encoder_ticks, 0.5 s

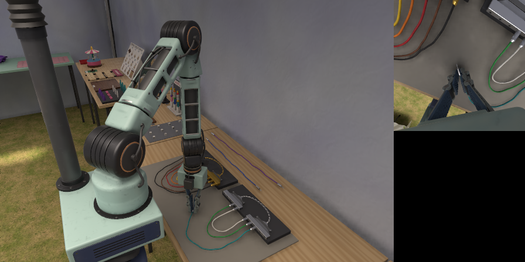R joints -32 48 -4 135 -43 -4 29, 298 140 25, 0 0 -100, 69 -72 0, 8. Torso joints 447. Base. Camera -49 -586 791, 40 79 -47, 89 -46 -1
1686,2596,2000,3588,1553,1997,2372,8,447,0,0,2048

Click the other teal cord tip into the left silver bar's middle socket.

1878,2554,2132,3517,1627,2151,2496,0,446,0,0,2048
